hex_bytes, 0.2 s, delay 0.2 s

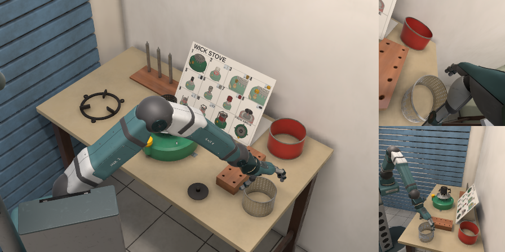R 252 1308 1041, 0 100 0, 95 0 32, 96, tips 15 -27 113, 22 120 115, 4 122 116. Base. Camera 1427, 0 70 71, 100 0 0

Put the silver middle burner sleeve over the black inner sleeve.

8047F28CA800800800000800800800800800800800800800800800800
